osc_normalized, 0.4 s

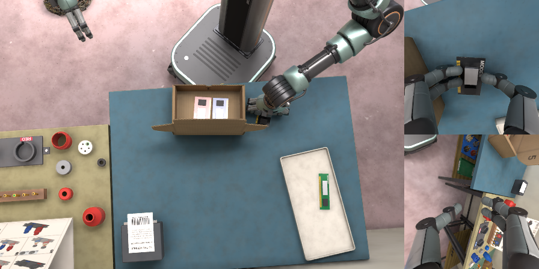R 471 -194 1034, 26 55 -79, 33 72 61, 36, tips 0 -27 146, 12 26 146, -12 25 146. L 260 364 865, 2 2 -100, -50 87 1, 30, tips 0 24 130, 12 -23 131, -12 -23 131. Base. Camera 604 388 2161, -11 -10 -99, -66 75 0

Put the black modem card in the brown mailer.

[0.000, 0.000, 0.000, 0.000, 0.000, 0.000, 0.43, 0.000, 0.000, 0.000, 0.000, 0.000, 0.000, 0.000, 0.000, 0.000, 0.000, 0.000, 0.000, 0.000, 0.000, 0.000, 0.64, 0.000, -0.029, 0.000, 0.000, 0.025, 0.000, 0.000, 0.027, 0.000, 0.000, 0.000, 0.000]
